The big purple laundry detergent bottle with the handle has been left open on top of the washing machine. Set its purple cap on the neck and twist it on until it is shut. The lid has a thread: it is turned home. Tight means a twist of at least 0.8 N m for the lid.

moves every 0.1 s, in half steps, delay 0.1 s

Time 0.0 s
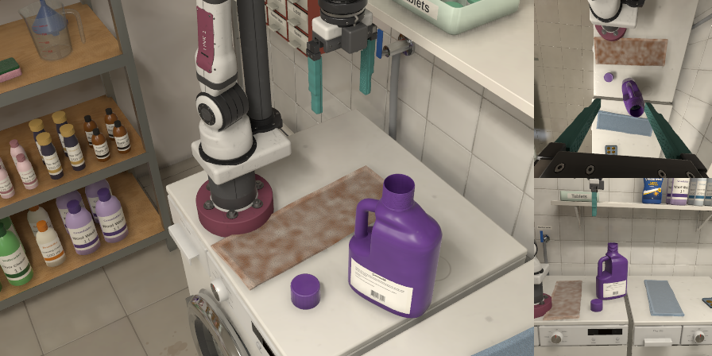C542 R518651463500600500587500549080

hold
R498504499
R498510499500496500500
R494530495500490500500
R487554491500484500500
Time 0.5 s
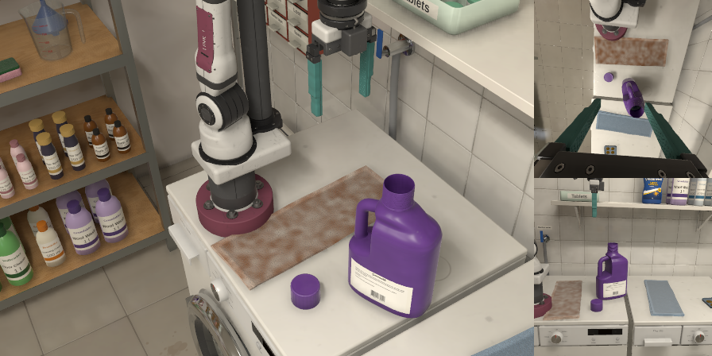C542 R518653463500600500586500551080

R481576486500478500500
R476590482500474500500
R475596480498470499500
R475598480498470499500
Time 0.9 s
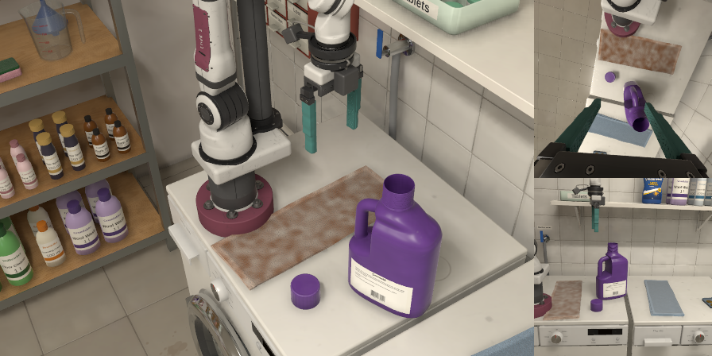C542 R514669459500600501576500565080

R475598480499470502500
R475598480499470502500
R476598482497470500500
R476598482497470500500
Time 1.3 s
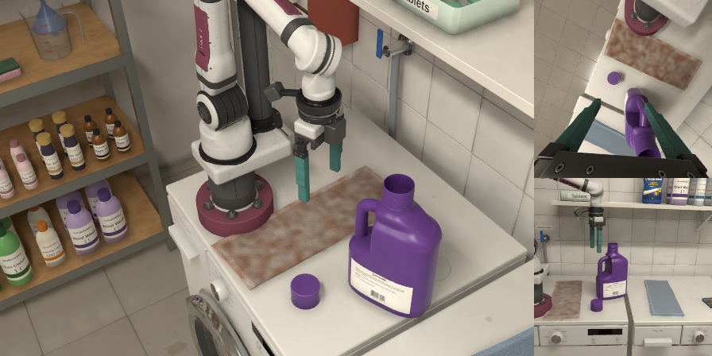C542 R508693455500600500558500582080

R478600483499470502500
R480600483500470500500
R482602484498470499500
R483600486497470500500
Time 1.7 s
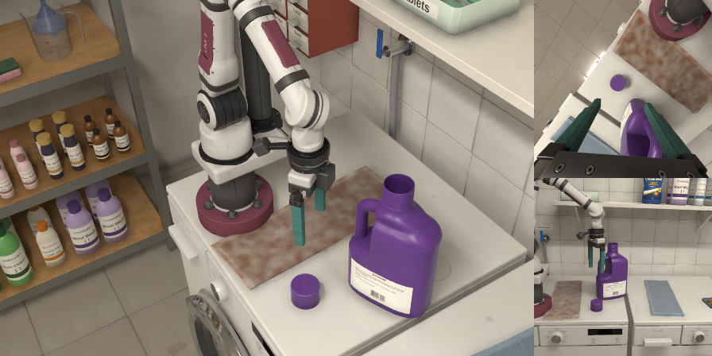C542 R504715452500600501539499592080

R485600490497470500500
R489598491497472500500
R492584493497476500500
R495566496500480500500
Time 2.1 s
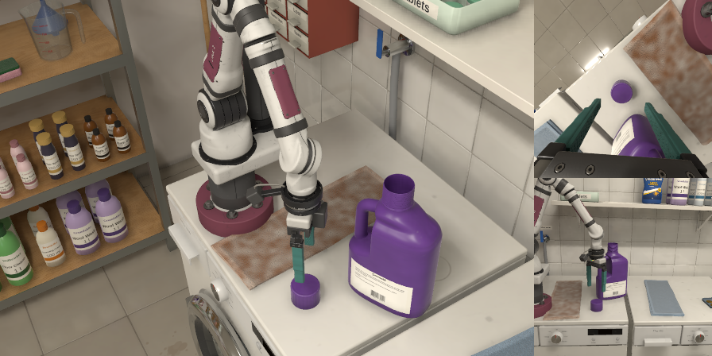C542 R501733450500600500522500598080

R498542499500486500500
R501520498
R501506498
R501502498
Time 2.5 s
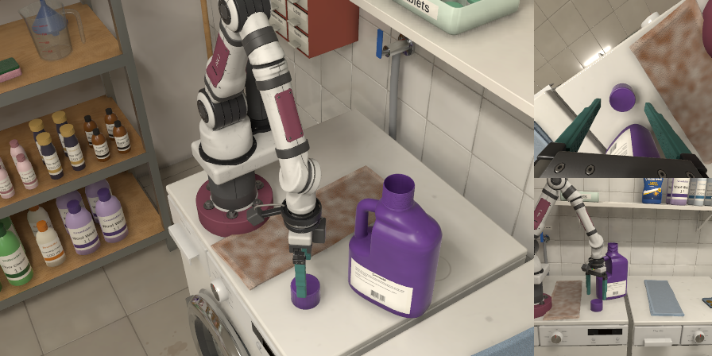C542 R501741450500600500514500599080

hold
hold
R500500500
R500508500
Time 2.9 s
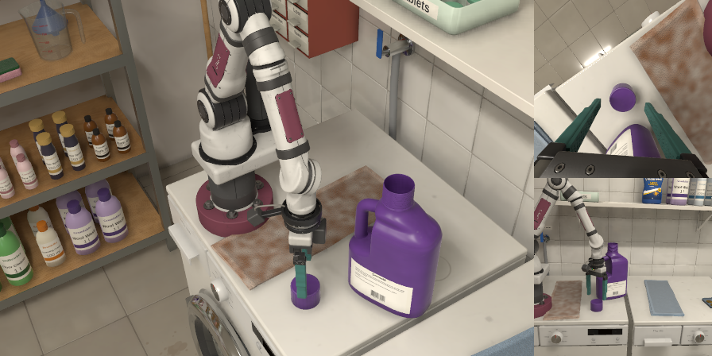C542 R501741450500600500514500599080

R500518500
R501536498
R501548498
R501552498
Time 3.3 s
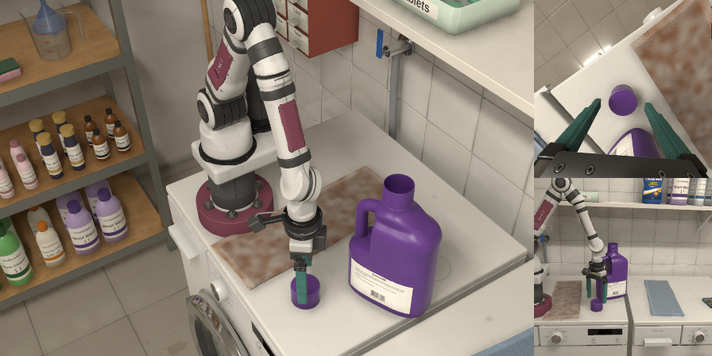C542 R501746449500600500514500599080

R500544500498498499460
R500530500500498500460
R500514500500500500460
R500504500500500500460
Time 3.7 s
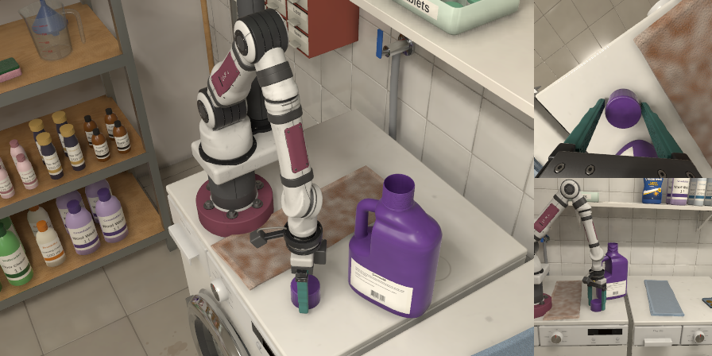C542 R501755449500600500513500599057

R500502500500500500490
R500502500500500500490
R500502500498500499490
hold
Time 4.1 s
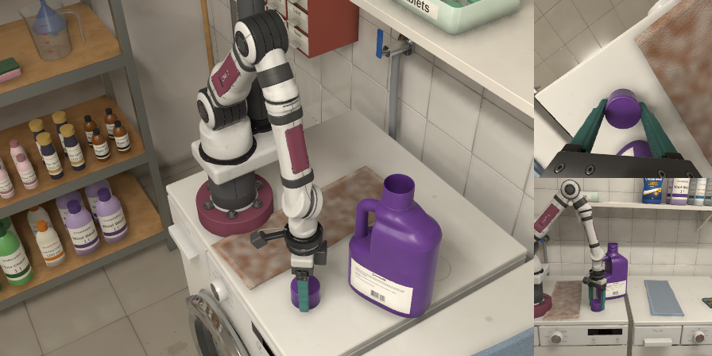C542 R501754449500600500513500599057

hold
hold
hold
hold
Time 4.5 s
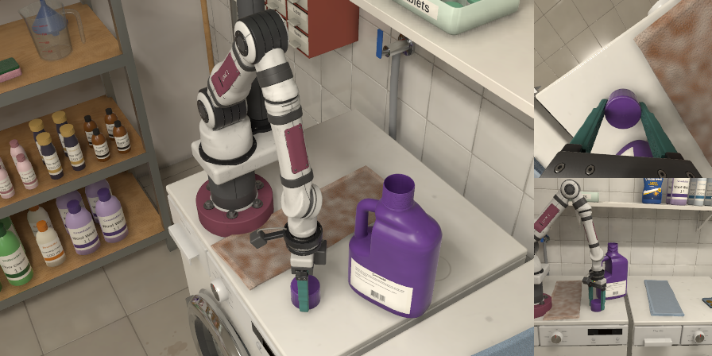C542 R501754449500600500513500599057

hold
R500496500500498500500
R500484500500496500500
R500456500500488500500
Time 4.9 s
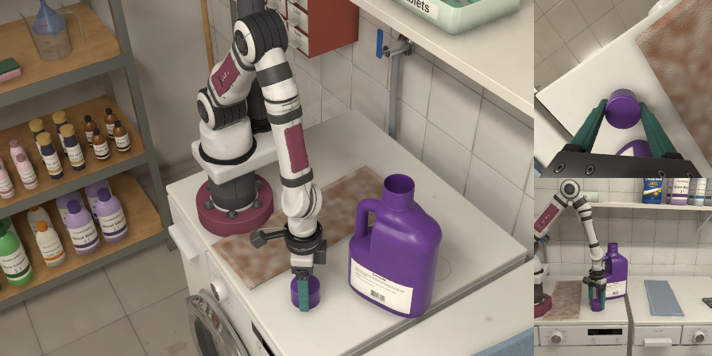C542 R501753449500600500512500599057

R502430501500480500500
R502410501500474500500
R502396501502472501500
R506392500502470501500
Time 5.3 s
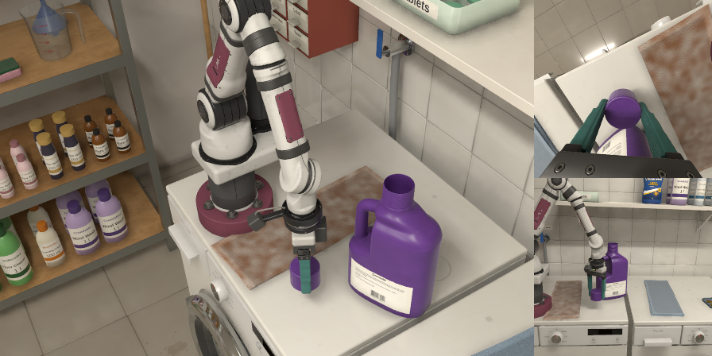C542 R502738449501600499497501600057

R508390499502470501500
R510390501502470501500
R514392502502468501500
R521394500500468500500
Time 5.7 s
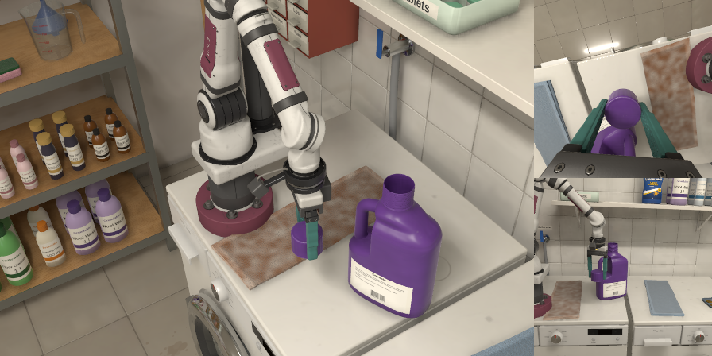C542 R504712450500600500473500596057

R528394501500470500500
R537396500502470501500
R546400503502468501500
R558408503501468498500
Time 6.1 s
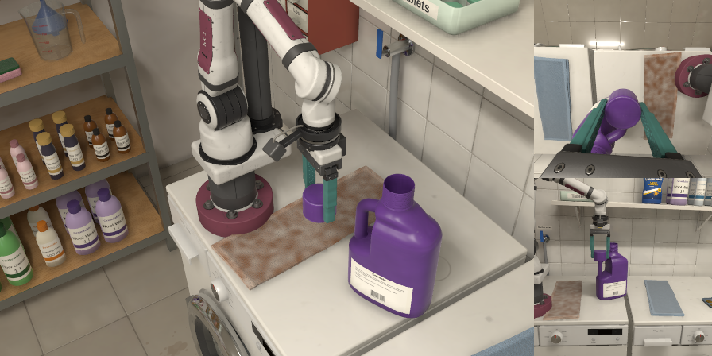C542 R510693450500600499455500589057

R568416504501470498500
R580426503501470498500
R588440503501470498500
R591460502501470498500
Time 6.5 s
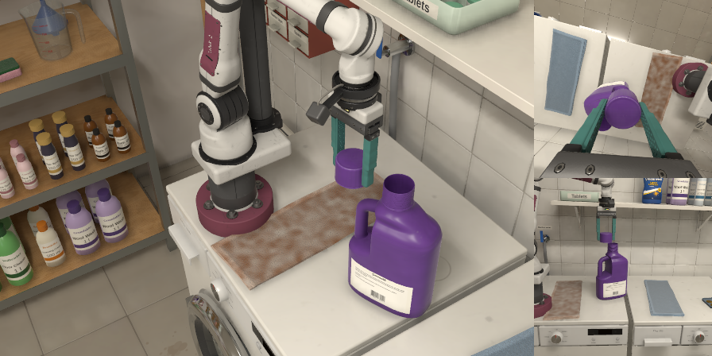C542 R525677450499600500437500577057

R588478503501474498500
R567502503500480497500
R543518503500486497500
R521518503500492497500
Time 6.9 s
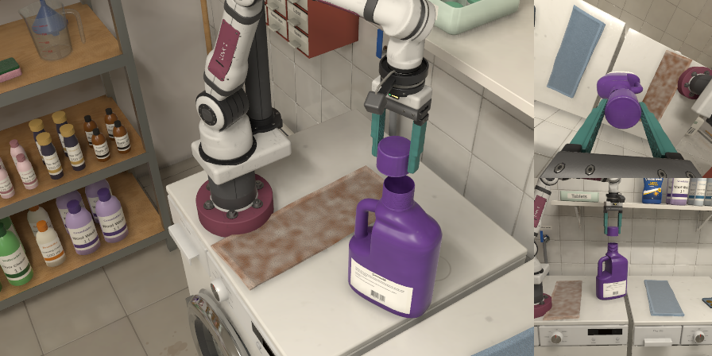C542 R541674451500600500424500565057

R509510502
R502504501500498500500
hold
hold
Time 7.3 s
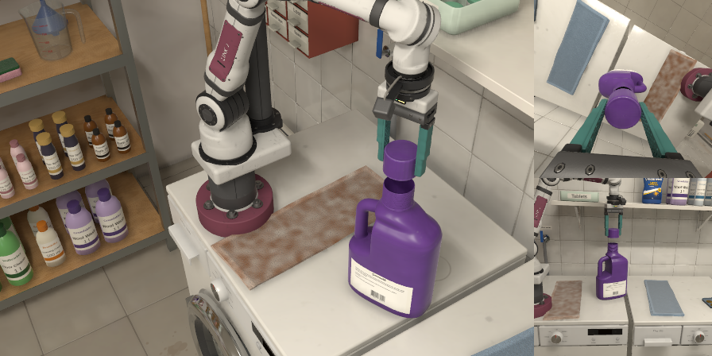C542 R542676451500600500423500563057

hold
hold
R500506500
R499514502
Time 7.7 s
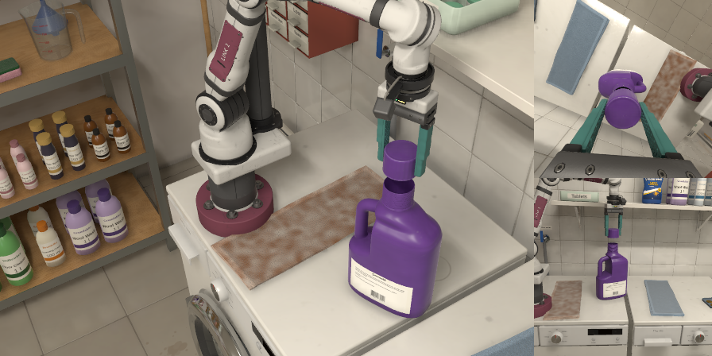C542 R542676451500600500423500563057

R499524502
R500530500
R500534500
R500532500
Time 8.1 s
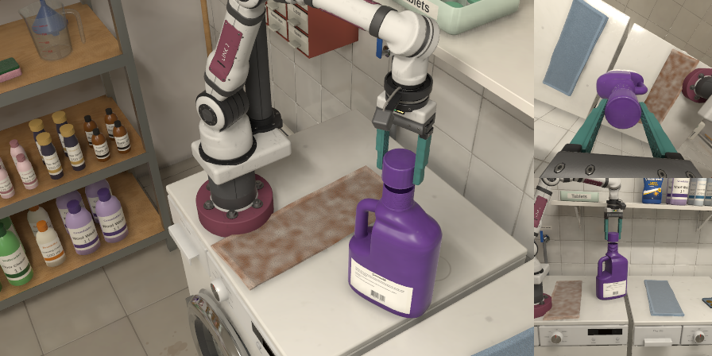C542 R542682451500600500423500563057

R500522500
R500512500
R500514500
hold
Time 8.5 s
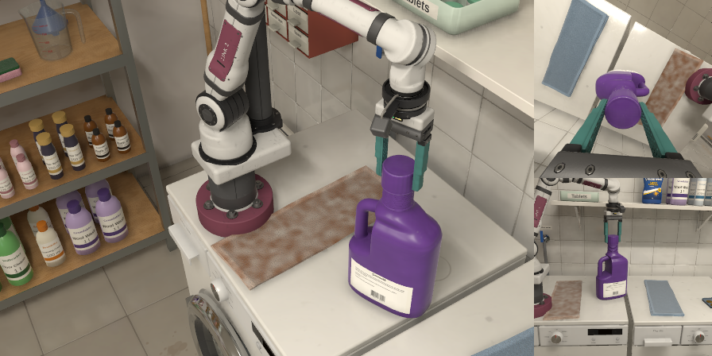C542 R542684451501600499423501563057

hold
hold
R500506500
R500514500
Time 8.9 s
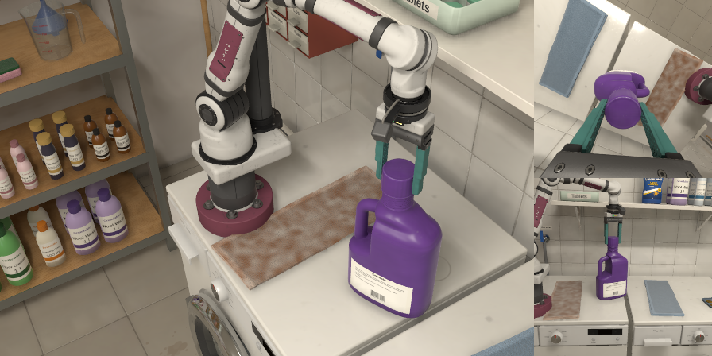C542 R542686451500600500423500563057

R500522500
R500526500
R500524500
R500518500
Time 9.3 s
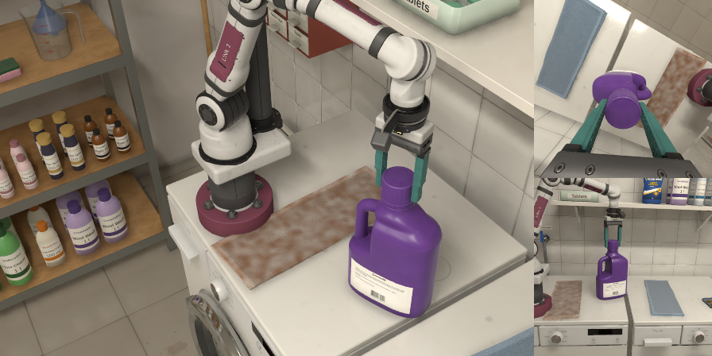C542 R542691451500600500423500563057

R500510500
R500504500500504500500
R500506500498524499500
R500508500498550499500
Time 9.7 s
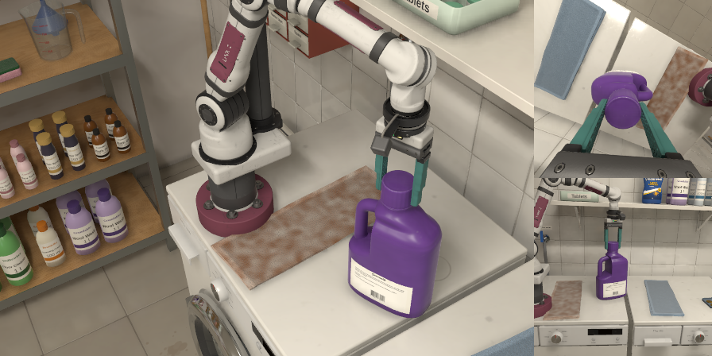C542 R542692451500600500427499568057

R500508500498580499500
R500510500498602499500
R500510500500614500500
R500510500500616500500
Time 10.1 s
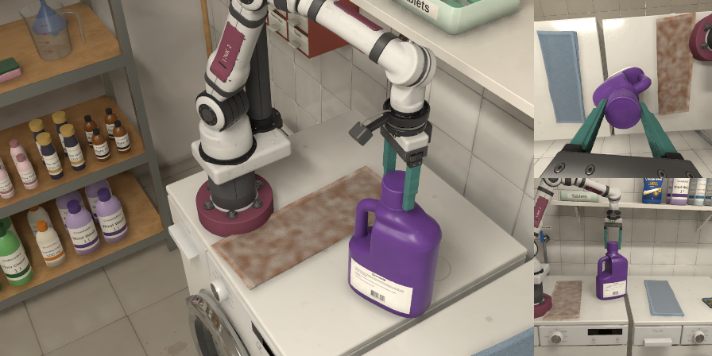C542 R542692451500600500475500597057

R500510500500616500500
R498510499500616500500
R498510499500618500500
R498510499500616500500
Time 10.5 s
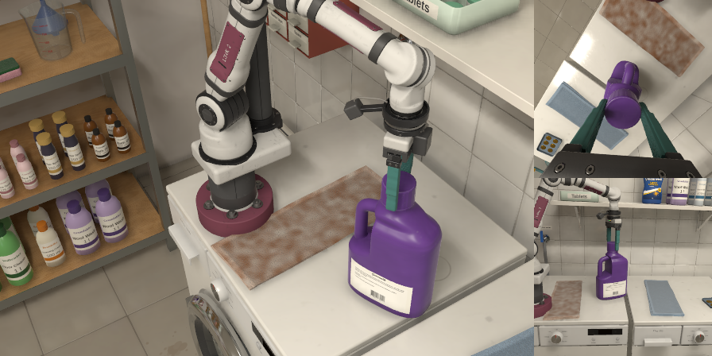C542 R542692451500600500554500584057

R498510499500616500500
R498510499500616500500
R498510499500616500500
R498510499502616501500
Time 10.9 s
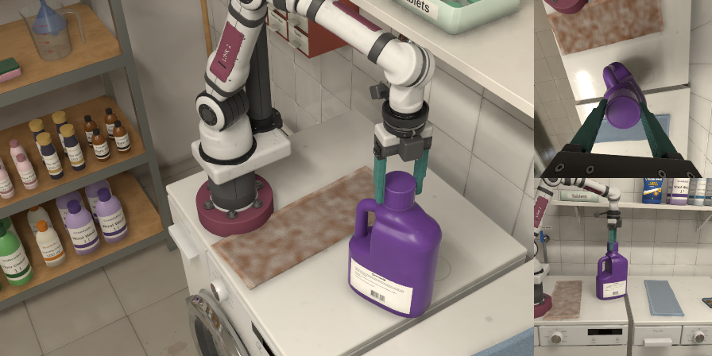C542 R542692451500600500599500516057

R498510499502616501500
R497510500500618500500
R497512500500618500500
R497514500502616501500
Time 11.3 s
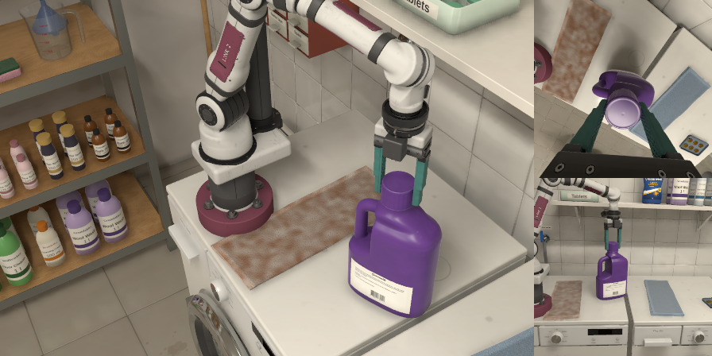C542 R542693451500600499578500437057

R497516500502616501500
R497518500501618498500
R499518502501616498500
R499520502501616498500
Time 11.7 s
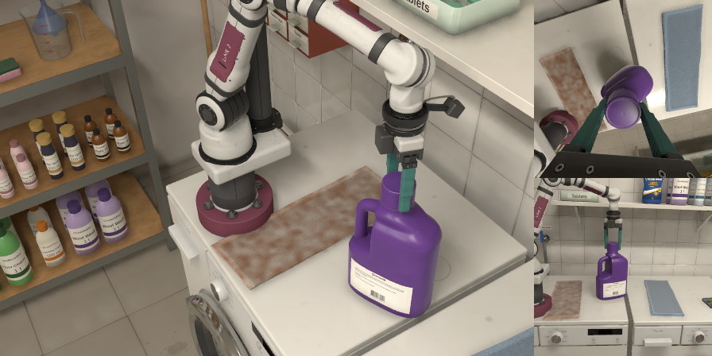C542 R542693451500600499506499400057

R499520502501616498500
R499520502501610498500
R499520502501574498500
hold
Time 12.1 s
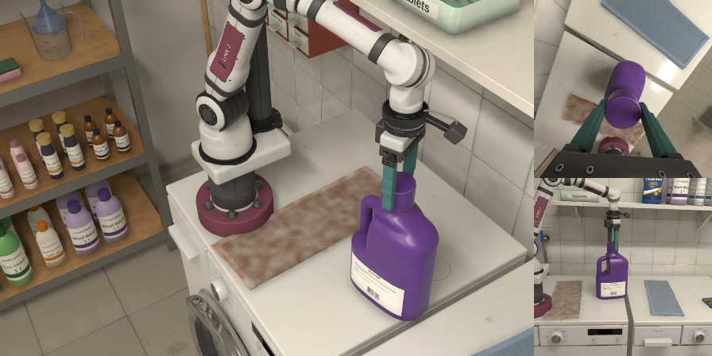C542 R542693451500600499435499424057

R500520500502508501500
hold
hold
R497514500502486501500
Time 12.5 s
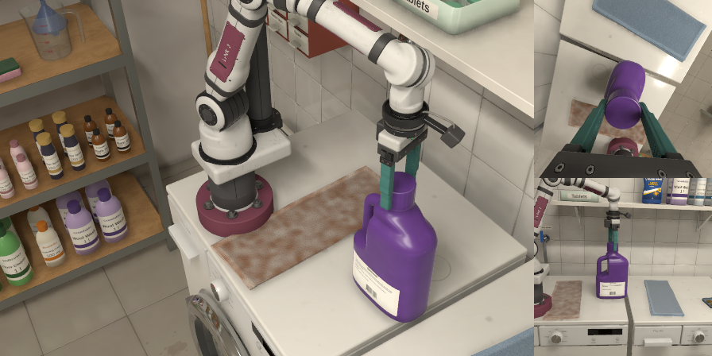C542 R542693451500600499431500428057

R497510500502468501500
R499510502502444501500
R500512500502426501500
R500512500500418500500
